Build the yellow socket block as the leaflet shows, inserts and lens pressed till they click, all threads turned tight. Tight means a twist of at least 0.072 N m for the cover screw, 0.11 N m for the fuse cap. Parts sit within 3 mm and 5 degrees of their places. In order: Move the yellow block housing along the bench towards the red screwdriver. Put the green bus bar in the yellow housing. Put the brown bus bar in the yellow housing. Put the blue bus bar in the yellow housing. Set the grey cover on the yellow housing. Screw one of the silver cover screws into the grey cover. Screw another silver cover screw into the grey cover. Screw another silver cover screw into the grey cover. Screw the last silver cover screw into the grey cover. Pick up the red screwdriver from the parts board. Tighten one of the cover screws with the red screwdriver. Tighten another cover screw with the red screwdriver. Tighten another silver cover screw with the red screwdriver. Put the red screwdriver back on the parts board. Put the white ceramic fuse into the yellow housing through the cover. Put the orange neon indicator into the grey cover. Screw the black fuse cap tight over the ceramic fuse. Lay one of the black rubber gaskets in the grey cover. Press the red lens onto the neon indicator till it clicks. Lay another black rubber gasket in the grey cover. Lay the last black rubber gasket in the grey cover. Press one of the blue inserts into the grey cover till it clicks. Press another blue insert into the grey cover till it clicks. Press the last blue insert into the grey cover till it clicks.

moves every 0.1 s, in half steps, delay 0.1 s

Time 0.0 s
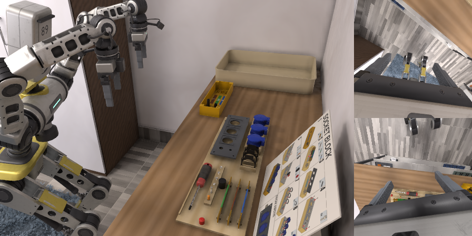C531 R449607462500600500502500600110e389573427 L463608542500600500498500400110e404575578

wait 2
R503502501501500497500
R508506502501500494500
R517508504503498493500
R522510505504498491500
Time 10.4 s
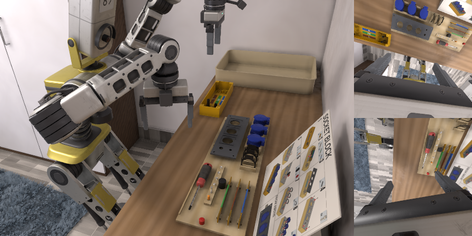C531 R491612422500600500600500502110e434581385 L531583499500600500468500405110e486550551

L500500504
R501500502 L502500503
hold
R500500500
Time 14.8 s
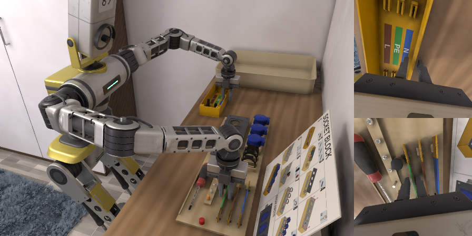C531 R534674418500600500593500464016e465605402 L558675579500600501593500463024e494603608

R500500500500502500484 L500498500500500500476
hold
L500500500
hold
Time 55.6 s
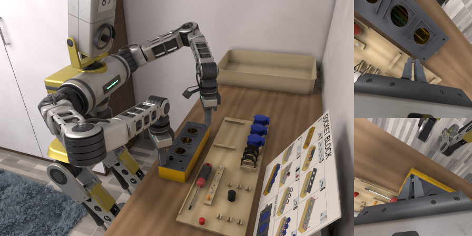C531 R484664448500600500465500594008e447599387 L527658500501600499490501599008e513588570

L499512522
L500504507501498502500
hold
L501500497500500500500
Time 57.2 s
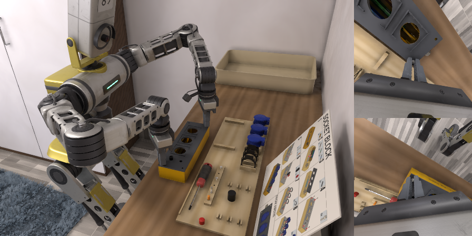C531 R484664448500600500465500594008e447599387 L526664506500600500485500599008e512591575

R500504500500588500500 L500506500498574501500
R500504500500604500500 L500506500500588500500
R500504500500606500500e500496500 L500506500500590500500
R499504498500606500500 L500506500500590500500
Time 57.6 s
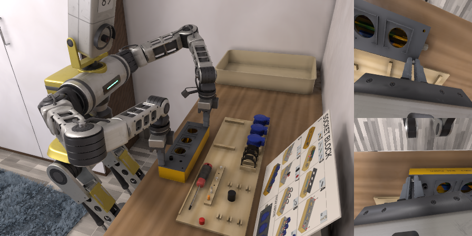C531 R484664449500600500525500597008e447599387 L526664506500600500536500593008e513592575

R501504497500606500500 L502506499500590500500
R501504497500606500500e498492501 L502506499500590500500e501506502
R501504497500606500500 L500506500500588500500
R501504497500606500500 L500506500500588500500
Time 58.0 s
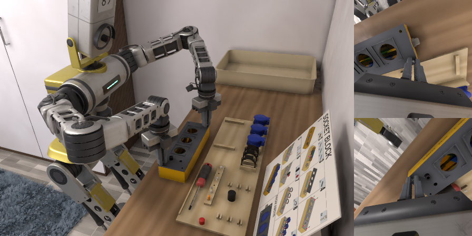C531 R484664449500600500587500550008e447598387 L526664506500600500586500551008e513594575

R499504498500606500500e497492499 L500504500500590500500
R499502498500606500500 L502504499500590500500
R499502498501606502500 L502504499500590500500e502504499
R499502498501606502500 L502504499500590500500
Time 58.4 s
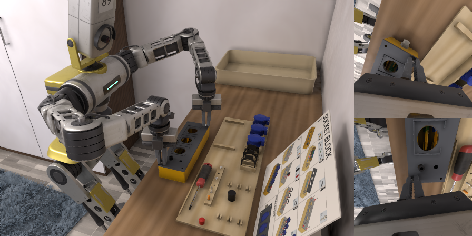C531 R484665449501600500596499474008e447596388 L526664506500600500599500487008e513596576

R499502498500606500500 L501504502500590500500
R499502498498606501500 L501504502500588500500
R499502498499606503500e502492503 L501504502500588500500
R499502498501606502500 L503504501500590500500
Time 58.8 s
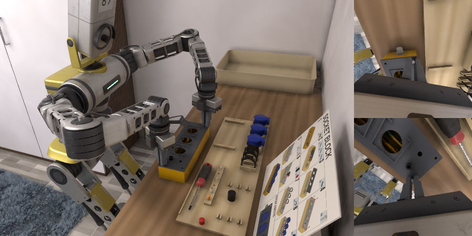C531 R484665449501600500549500413008e447595388 L526664506500600500570500428008e513597576

R499502498500606500500e499488503 L502504499500590500500e500502500
R499502498500606500500 L502504499500590500500
R500502500501604502500 L502504499499590498500
R500502500501604502500 L502504499499588498500
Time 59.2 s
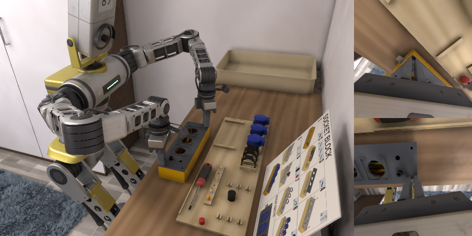C531 R484665448501600500471500404008e447593388 L526665506500600500510500400008e513598576

R500502500500604500500e500488504 L502504499500588500500
R500502500500604500500 L502504499500590500500
R500500500501604502500 L500502500500590500500e500500500
R500500500501606502500 L500502500500590500500
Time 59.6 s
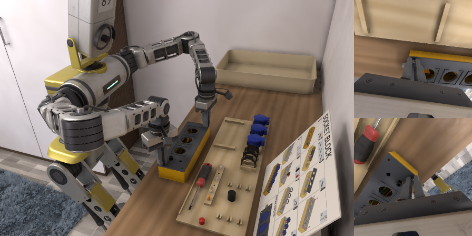C531 R484665448501600500412500453008e447591389 L526665506500600500446500416008e514599577

R501500502500598500500 L500502500500584500500
R501500502500560500500 L500502500500552500500
R501500502500522500510 L500502500500518500510
R501500502500504500508 L499502498500502500508
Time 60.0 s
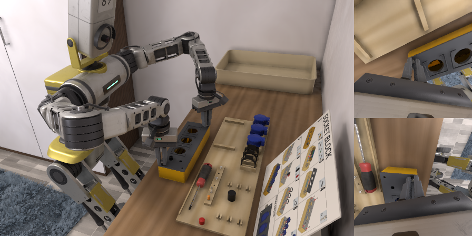C531 R484665448500600500400500508008e447590389 L526665506500600500413500451010e514600577

hold
L500500500
R500500500500492500500 L500500500500492500500
R500498500500454500500e497496499 L500496500500454500500
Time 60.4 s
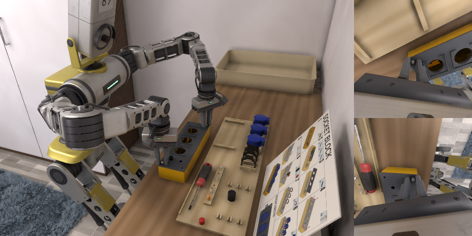C531 R484665449500600500400500508016e447590389 L526665506500600500413500450016e514600577

R499494498500414500500 L500492500500412500500e498490501
R500494500500398500500 L500494500500394500500e498484497
R500498500500394500500 L500498500500390500500
R502500499500392500500 L502500499500388500500
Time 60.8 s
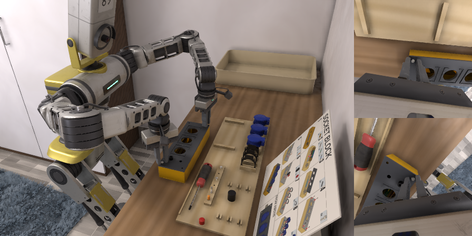C531 R484664448500600500415500448016e447590389 L526664506500600500461500408016e513598577

R500500500500392500500 L500500500500388500500
R500502500500394500500e501506497 L500502500500390500500
R500500500500394500500 L500502500500390500500
R500500500500394500500 L500500500500388500500e498486497
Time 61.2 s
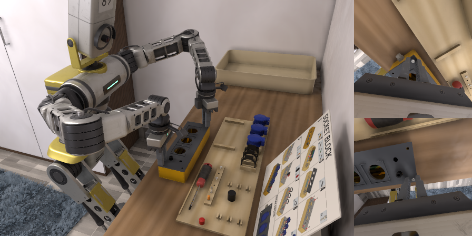C531 R484664448500600500479500402016e447593388 L526664506500600500542500409016e513597576

R500500500500394500500 L500500500500388500500
R500500500500392500500 L500498500500390500500
R500500500500392500500e498502497 L500500500500390500500
R500500500500394500500 L500500500500388500500
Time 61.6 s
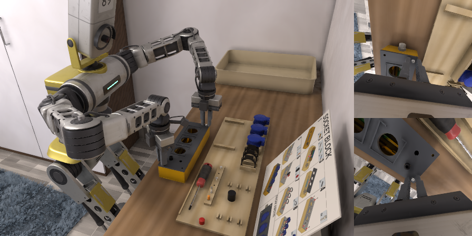C531 R484664448500600500556500417016e447595388 L526664506500600500596500471016e513595576

R500500500500394500500 L500500500500388500500
R500502500500394500500 L500500500500390500500e497486499
R500500500500392500500 L500500500500390500500
R500500500500392500500e499502498 L500500500500390500500
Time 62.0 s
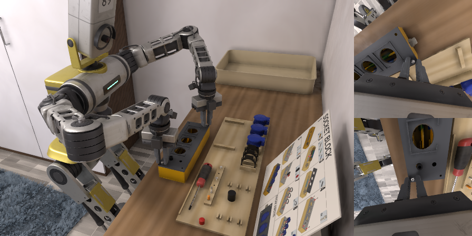C531 R484664448500600500599500483016e447596388 L526664506500600500585500552016e513593575

R500500500500394500500 L500500500500388500500
R500500500500394500500 L500500500500388500500
R500500500500392500500 L500500500500390500500e498486497
R500500500500392500500 L500500500500390500500
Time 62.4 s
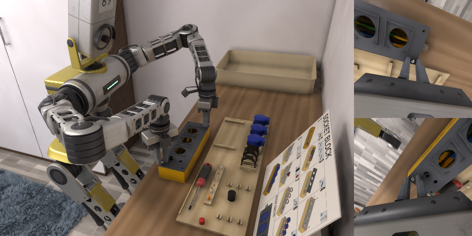C531 R484664448500600500580500560016e447598387 L526664506500600500518500598016e512591575

R500500500500394500500 L500500500500388500500
R500500500500394500500e500502500 L500502500500388500500
R500500500500394500500 L500500500500390500500e496484493
R500502500500394500500 L500502500500390500500
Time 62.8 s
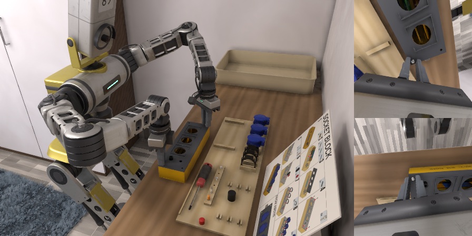C531 R484664448500600500512500599016e447599387 L526664506500600500439500579016e512589574

R500506500500400500500 L500504500500396500500
R500504500500438500500 L500504500500436500500
R500502500500478500500 L498502501500478500500
L500500500
